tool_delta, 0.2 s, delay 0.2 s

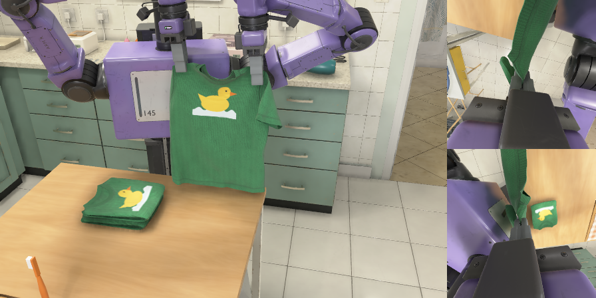R -111 331 1014, 8 100 -2, -24 0 -97, 3. L 77 351 968, 8 100 -2, 17 0 99, 7. Base. Camera 1504, -1 49 87, 100 2 0

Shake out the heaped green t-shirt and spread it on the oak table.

R500501501500500500498 L500499501500500500493 B500500500
